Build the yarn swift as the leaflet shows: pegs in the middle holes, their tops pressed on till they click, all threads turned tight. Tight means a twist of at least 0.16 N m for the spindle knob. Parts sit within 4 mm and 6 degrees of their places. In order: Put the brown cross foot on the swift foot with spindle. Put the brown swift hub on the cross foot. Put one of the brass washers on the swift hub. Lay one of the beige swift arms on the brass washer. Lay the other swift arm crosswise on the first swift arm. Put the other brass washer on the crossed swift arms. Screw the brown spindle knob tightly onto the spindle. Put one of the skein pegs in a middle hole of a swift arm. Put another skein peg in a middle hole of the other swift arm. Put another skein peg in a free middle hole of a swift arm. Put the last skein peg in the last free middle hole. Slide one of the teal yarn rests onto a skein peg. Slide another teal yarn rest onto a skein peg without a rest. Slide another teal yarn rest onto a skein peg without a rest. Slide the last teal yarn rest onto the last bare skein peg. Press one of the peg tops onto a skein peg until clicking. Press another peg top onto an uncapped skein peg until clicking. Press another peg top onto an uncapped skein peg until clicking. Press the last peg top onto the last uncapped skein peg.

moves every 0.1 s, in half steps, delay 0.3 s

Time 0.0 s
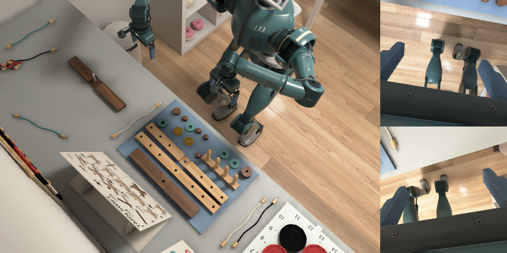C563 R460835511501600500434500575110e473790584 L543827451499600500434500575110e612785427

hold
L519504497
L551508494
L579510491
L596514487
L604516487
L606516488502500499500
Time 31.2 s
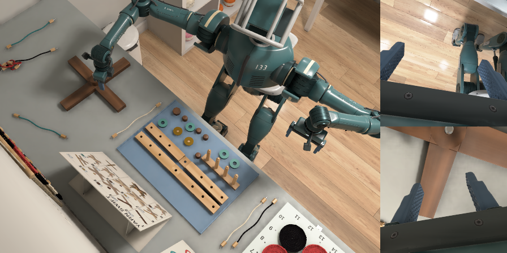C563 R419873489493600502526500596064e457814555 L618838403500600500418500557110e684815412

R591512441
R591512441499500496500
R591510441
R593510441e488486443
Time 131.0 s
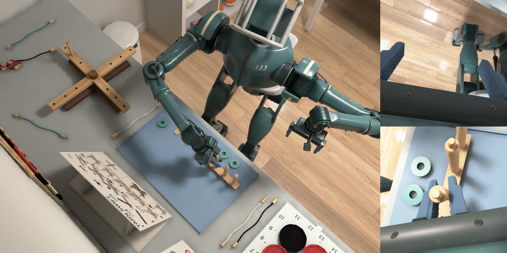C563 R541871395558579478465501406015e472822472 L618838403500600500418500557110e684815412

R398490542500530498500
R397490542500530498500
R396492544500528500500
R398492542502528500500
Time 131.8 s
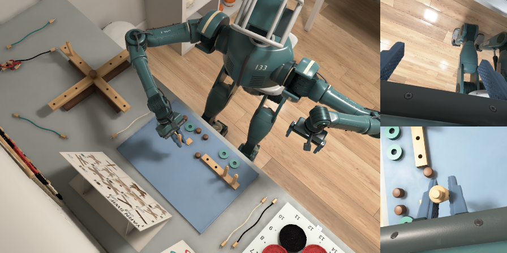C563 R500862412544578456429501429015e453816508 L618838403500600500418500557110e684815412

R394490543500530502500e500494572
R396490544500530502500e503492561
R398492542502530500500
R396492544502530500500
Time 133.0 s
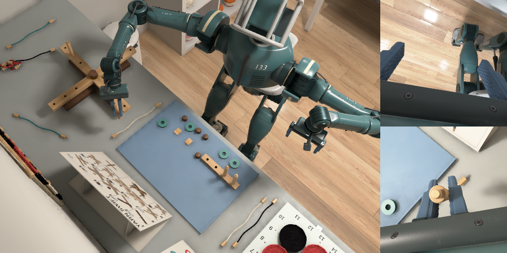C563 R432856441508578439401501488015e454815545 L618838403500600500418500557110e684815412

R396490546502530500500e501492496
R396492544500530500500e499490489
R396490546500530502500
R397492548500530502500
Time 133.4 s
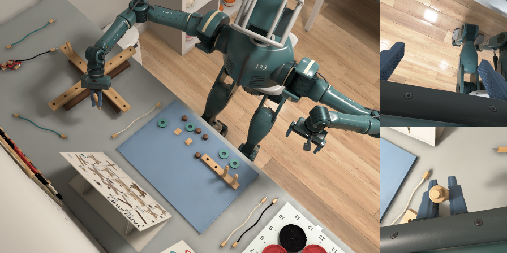C563 R410854451494579439401500511015e454816548 L618838403500600500418500557110e684815412

R397496546500530500500
R400506545502530500500
R421524536501526502500
R449538524500522502500
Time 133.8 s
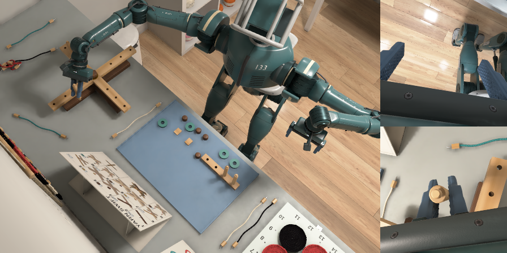C563 R387852462480579441405500532015e454814544 L618838403500600500418500557110e684815412

R472530512
R491512504500504500500
R500500500
hold
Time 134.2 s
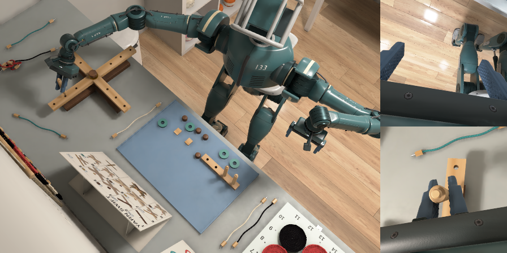C563 R370856470469579446414500550015e452815537 L618838403500600500418500557110e684815412

hold
hold
R500512498502500500500
R502524499
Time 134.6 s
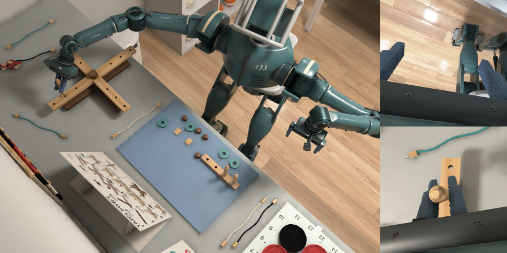C563 R369857470468579447414500552015e452816536 L618838403500600500418500557110e684815412

R502526499
R500522500
R500522500
R498522500
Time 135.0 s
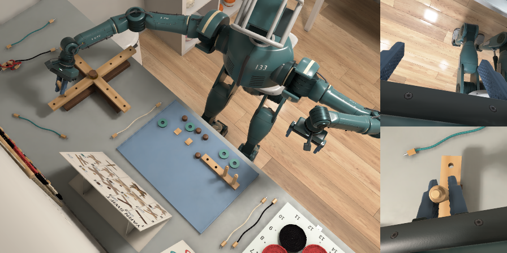C563 R369861470468579448414500552015e452816536 L618838403500600500418500557110e684815412

R500514500
hold
hold
hold
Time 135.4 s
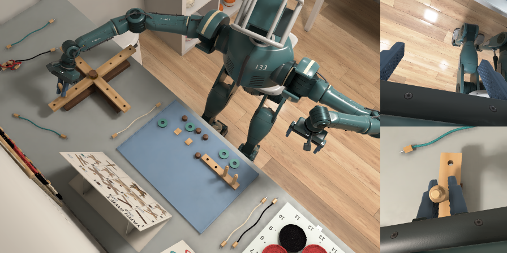C563 R369865470468579448415500552015e452818536 L618838403500600500418500557110e684815412

R498500500500500500519
hold
hold
hold
R508486508
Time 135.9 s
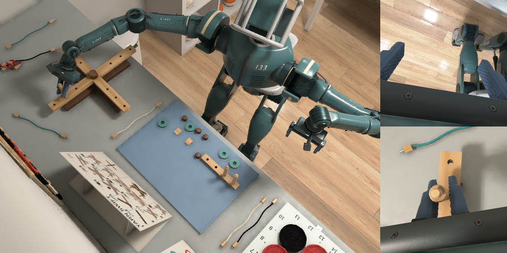C563 R369866470468579448415500552021e452818536 L618838403500600500418500557110e684815412

R518460525
R528434542
R540420547
R551414544500498500500
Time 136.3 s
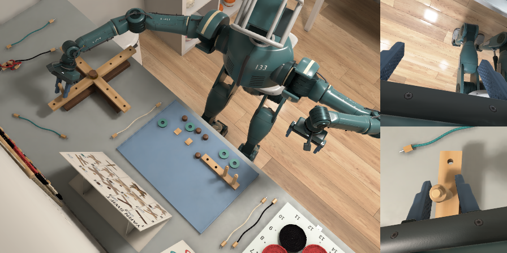C563 R370863471468579448414500552034e453817540 L618838403500600500418500557110e684815412

R561414538500494500500
R570420524502486499500
R581426506503476497500
R591438484505470495500
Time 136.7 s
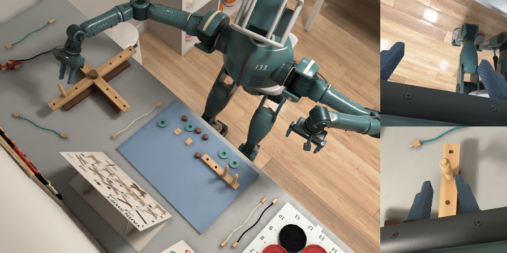C563 R380846481468579447414499551034e457814555 L618838403500600500418500557110e684815412

R596454464505468497500
R596472446505468497500
R593488433505468497500
R588500423507468498500e490486473
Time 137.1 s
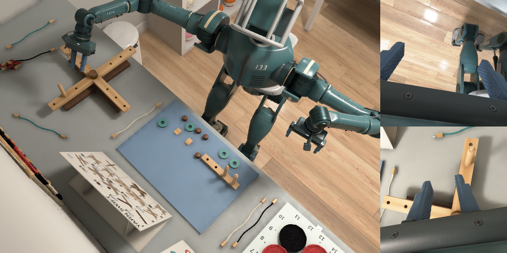C563 R395832481477580445407499538034e459814560 L618838403500600500418500557110e684815412

R585510418507468498500e487480464
R581514417504470499500
R580518419504470499500
R579520423504468499500
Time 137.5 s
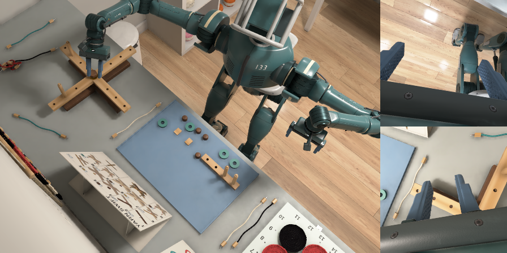C563 R415829468491583445401499515034e458812556 L618838403500600500418500557110e684815412

R583520424504468499500
R587522427504470501500
R588520431506470501500
R587520435506470501500
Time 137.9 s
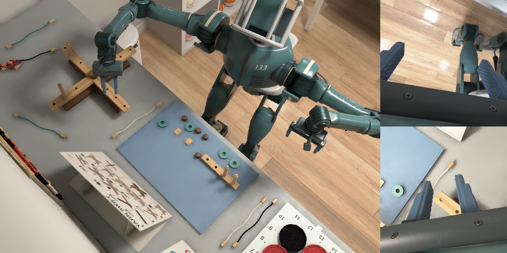C563 R432832450504585447400500492034e455809547 L618838403500600500418500557110e684815412

R589520436504470501500
R592520437504468501500e498488434
R594520439504468501500
R593520443503470503500
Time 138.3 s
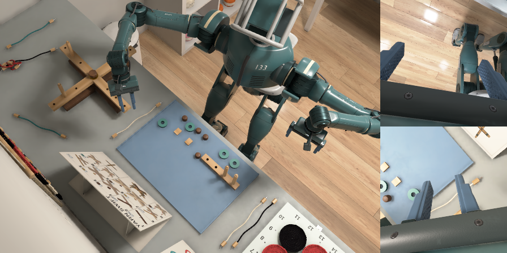C563 R451837435514587453405500470034e452807533 L618838403500600500418500557110e684815412

R594522446503470503500
R594520446503470503500
R594520447505470503500
R597522450505470503500
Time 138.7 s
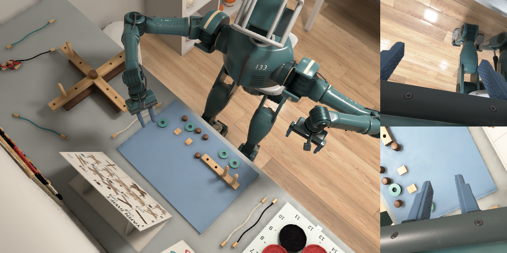C563 R472842422524589461414500448034e452805517 L618838403500600500418500557110e684815412

R599522453503470503500
R599522453501470502500
R596520454501470504500
R598520455503470505500
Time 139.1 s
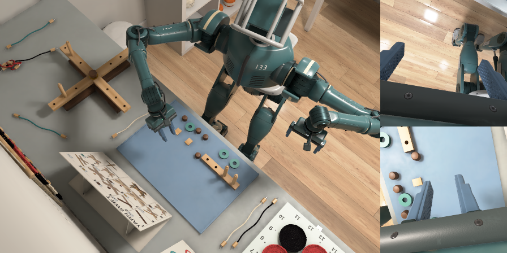C563 R492846410529591470429500430034e457805499 L618838403500600500418500557110e684815412

R598520455503470505500
R600522457501470504500
R599522459501470504500
R592520462501472504500
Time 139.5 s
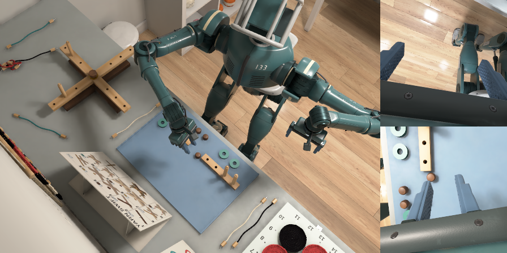C563 R514851400533592479447500416034e466806480 L618838403500600500418500557110e684815412

R581516467501476504500
R555512477501484502500
R525504490
R505500497498498500500
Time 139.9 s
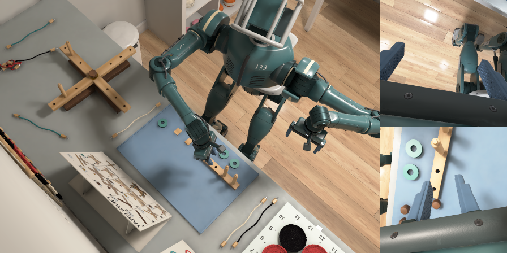C563 R535855391533594488467500406034e482808464 L618838403500600500418500557110e684815412

hold
hold
R507522498
R515546498
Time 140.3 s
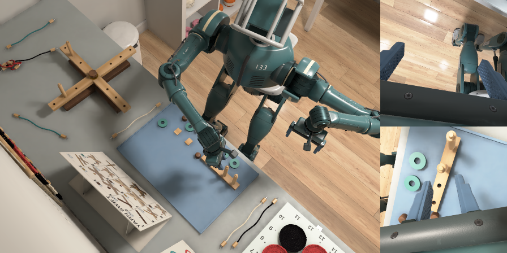C563 R542857388533594491475500403034e489808459 L618838403500600500418500557110e684815412

R519560497
R522560495500500498500
R520556495
R518548494
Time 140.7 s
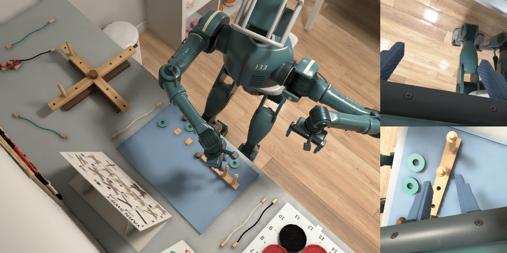C563 R545863387533594491475500403034e490812458 L618838403500600500418500557110e684815412

R509528496
hold
hold
hold
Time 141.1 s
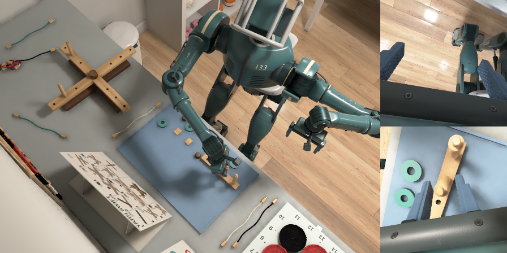C563 R548874386534594492475501403034e492817456 L618838403500600500418500557110e684815412

R500500500500500500474
hold
hold
hold
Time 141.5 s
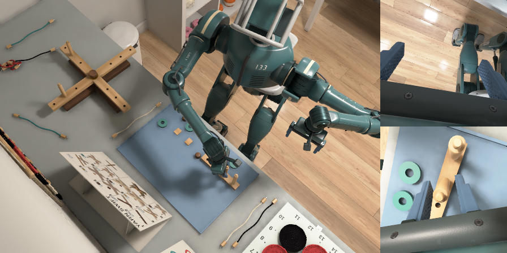C563 R549875386534594491475500403034e493818456 L618838403500600500418500557110e684815412

hold
hold
R499482504
R494452507
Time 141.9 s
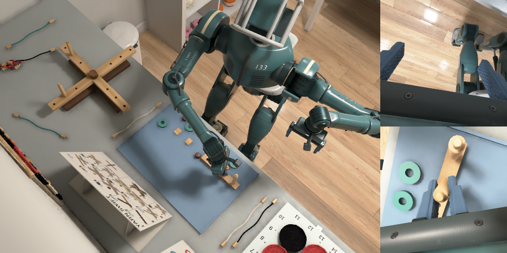C563 R549875386534594492475500403015e493818456 L618838403500600500418500557110e684815412

R477436525500502500500
R453444554502504500500
R438464575500506500500
R430480581500506500500e416476572
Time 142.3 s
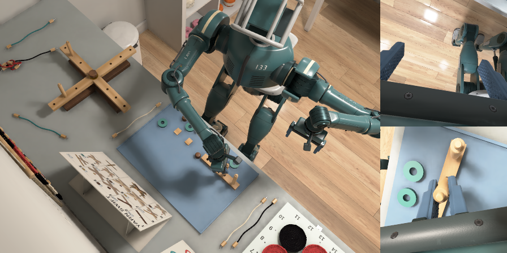C563 R548868388534594491474500403015e492815457 L618838403500600500418500557110e684815412

R429488583502506500500
R429490585502506499500
R428492587502506499500
R427492585502506500500
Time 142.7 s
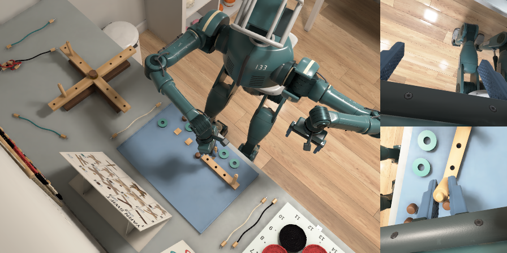C563 R534861403533594489470499405015e475809469 L618838403500600500418500557110e684815412

R429492585502504500500
R428492587500504500500
R429492585500506500500
R427490585502506500500
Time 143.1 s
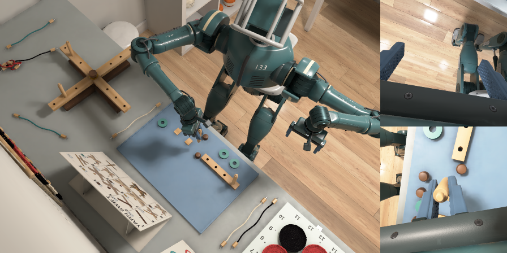C563 R519859422533594488465500406015e461807488 L618838403500600500418500557110e684815412

R427492585502506500500
R427492583502506500500
R429492583502506500500
R427492585502506500500
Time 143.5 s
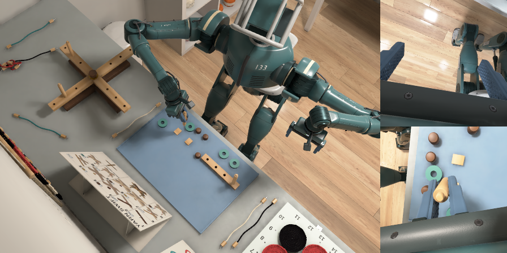C563 R503857440532594486461500408015e453809512 L618838403500600500418500557110e684815412

R429490585500506500500
R429490585500506500500
R427492585502506500500
R427492583502506500500
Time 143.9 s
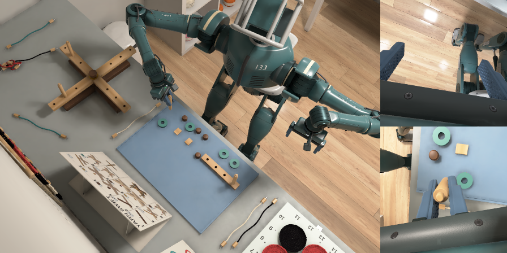C563 R488855459531594485457500410015e452812537 L618838403500600500418500557110e684815412

R427492585502506500500
R426492587502506500500
R429492585502506500500
R427490583500506500500
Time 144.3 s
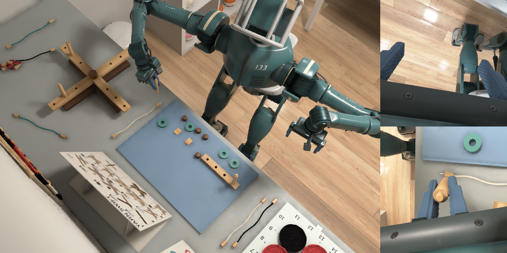C563 R473853477530594483453499412015e458815558 L618838403500600500418500557110e684815412

R427490583500506500500e531516541 Le502500500
R427492585502506500500
R427492585502506500500
R429492585502506500500
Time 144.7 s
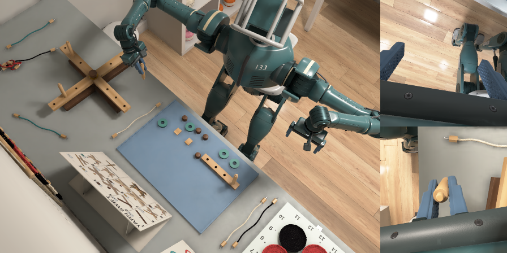C563 R457851496530594481449499414015e467818572 L618838403500600500418500557110e684815412

R429494585502506500500
R427500585502506500500
R436514573e505508503
R453536554501504502500e507510506
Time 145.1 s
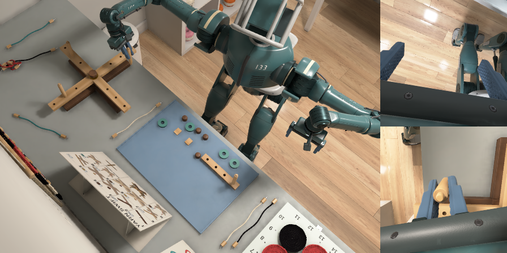C563 R442849514529594480445500417015e472820578 L618838403500600500418500557110e684815412

R472538530501504502500e505502505
R487520511
hold
hold
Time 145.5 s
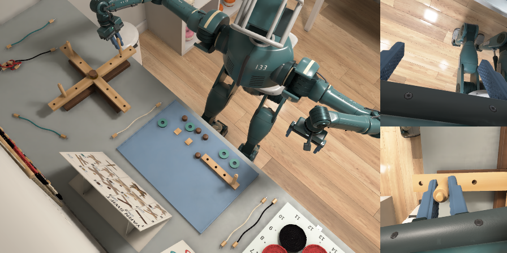C563 R430853528528594480442500419015e474822580 L618837403500600500418500557110e684815412

R500500500
R500506500
R502516499498500500500
R502524499
R502524500
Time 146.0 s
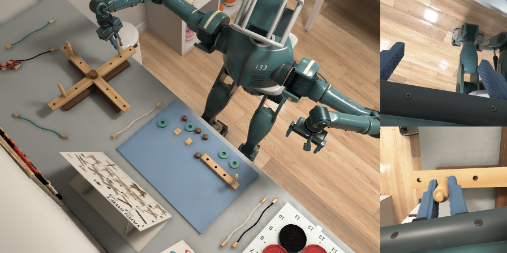C563 R429855529528594480442500419015e475821581 L618838403500600500418500557110e684815412

R500522500
R500522500
R500518500
hold
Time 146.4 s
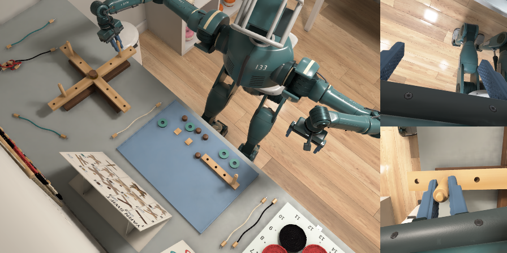C563 R430859529528594479442499419015e476821581 L618838403500600500418500557110e684815412

R500502500
hold
hold
hold
